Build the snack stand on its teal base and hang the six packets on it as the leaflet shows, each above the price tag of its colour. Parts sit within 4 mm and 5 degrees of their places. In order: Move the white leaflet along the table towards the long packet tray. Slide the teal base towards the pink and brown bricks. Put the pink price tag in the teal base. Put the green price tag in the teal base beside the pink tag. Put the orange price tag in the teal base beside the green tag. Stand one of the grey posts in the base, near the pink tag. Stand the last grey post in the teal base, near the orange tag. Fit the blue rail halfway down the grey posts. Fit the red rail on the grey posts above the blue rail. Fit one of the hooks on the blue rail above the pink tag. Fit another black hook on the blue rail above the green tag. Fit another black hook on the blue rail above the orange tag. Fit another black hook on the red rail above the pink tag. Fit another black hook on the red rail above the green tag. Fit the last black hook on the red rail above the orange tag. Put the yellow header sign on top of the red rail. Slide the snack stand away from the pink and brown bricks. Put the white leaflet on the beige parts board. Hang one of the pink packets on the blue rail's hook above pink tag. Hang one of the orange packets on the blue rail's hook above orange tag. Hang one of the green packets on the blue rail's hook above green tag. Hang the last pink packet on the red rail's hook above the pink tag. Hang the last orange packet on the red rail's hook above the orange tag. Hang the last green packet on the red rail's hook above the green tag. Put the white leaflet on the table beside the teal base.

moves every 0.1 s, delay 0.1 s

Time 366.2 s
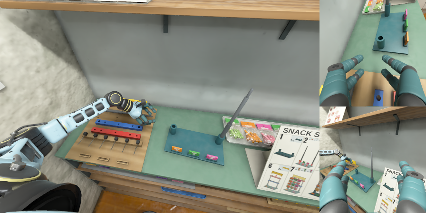C546 R616568262462505592592500538112t519434631i519566631m481566631r481434631e597524160 L488634359570570511497519402040t518528631i519472631m481472631r481528631e406586291 E520546

L428498522506499523500
L428498522506499523500
L429499522506499523500
L429499522506499523500
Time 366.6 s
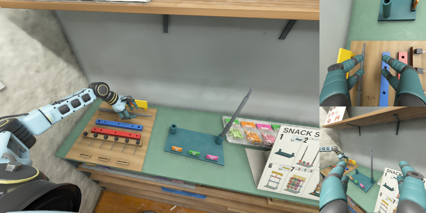C546 R616568262462505592592500538112t519434631i519566631m481566631r481434631e597524160 L463634367548586518492524403040t518528631i519472631m481472631r481528631e400576291 E520546

L430499522506499523500
L430500522506499523500
L435503522505499522500
L449514519504499517500
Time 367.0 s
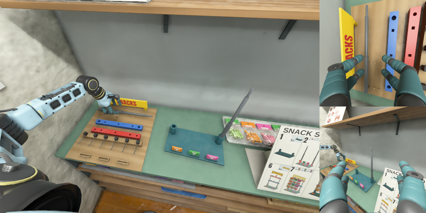C546 R616568262462505592592500538112t519434631i519566631m481566631r481434631e597524160 L437634376523594524485528405040t518528631i519472631m481472631r481528631e398572291 E520546

L467525516503499512500
L484530512
L494528508
L498518504501500502500
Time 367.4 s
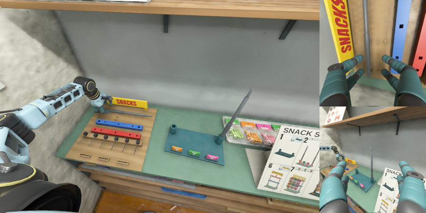C546 R616568262462505592592500538112t519434631i519566631m481566631r481434631e598524160 L423642382507596527481528406040t518528631i519472631m481472631r481528631e401575294 E520546

hold
L500502500
hold
hold
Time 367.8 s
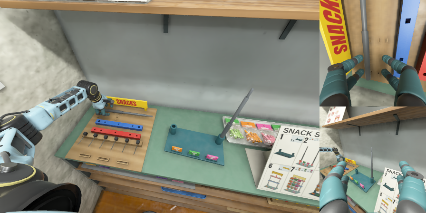C546 R616568262462505592592500538112t519434631i519566631m481566631r481434631e597524160 L422646383506596528481528406040t518528631i519472631m481472631r481528631e403577295 E520546

L500499499
hold
hold
hold
